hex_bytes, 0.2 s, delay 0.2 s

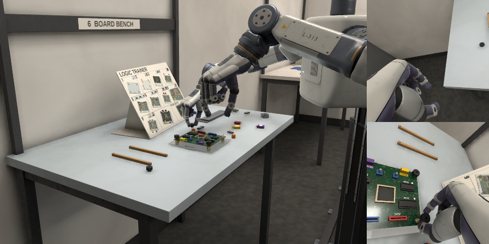R 34 376 1338, 0 100 0, -88 0 -47, 7, tips 15 32 124, 16 62 126, 7 45 66, -10 42 59, -22 41 53. L 81 191 783, 0 100 0, 100 0 3, 16, tips 15 -25 124, 15 -69 126, 6 -43 74, -10 -40 66, -21 -39 60. Base. Camera 433, 0 27 96, 100 0 0

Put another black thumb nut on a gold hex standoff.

80880283C800800800FFF800800800800800800800800800800800800800800800800800800800800800D4F800800800800800800800800800800800800800800800800800800
